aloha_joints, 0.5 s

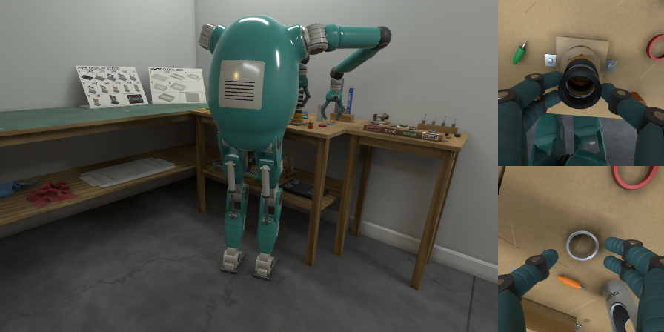R joints 81 79 -98 111 86 -59 -53, 392 -333 821, -1 -1 -100, -21 98 0, 50, tips 0 -34 145, 12 33 147, -12 33 147. L joints 93 6 -77 89 -99 87 -8, 309 -153 892, 1 0 -100, -33 -94 -1, 39, tips 0 28 145, 12 -27 147, -12 -28 147. Torso joints 483. Base. Camera -1320 -392 1074, 90 28 -32, 31 -95 3
[1.624, 0.106, -1.349, 1.554, -1.727, 1.520, -0.144, 0.31, 0.000, 0.028, 0.145, 0.012, -0.027, 0.147, -0.012, -0.028, 0.147, 1.417, 1.374, -1.719, 1.932, 1.493, -1.025, -0.917, 0.39, 0.000, -0.034, 0.145, 0.012, 0.033, 0.147, -0.012, 0.033, 0.147, 0.483, 0.000, 0.000, 0.000]

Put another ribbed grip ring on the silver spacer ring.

[1.616, 0.103, -1.360, 1.551, -1.736, 1.510, -0.145, 0.37, 0.000, 0.033, 0.146, 0.012, -0.032, 0.147, -0.012, -0.032, 0.147, 1.417, 1.374, -1.719, 1.932, 1.494, -1.025, -0.918, 0.40, 0.000, -0.034, 0.145, 0.012, 0.033, 0.147, -0.012, 0.033, 0.147, 0.483, 0.000, 0.000, 0.000]
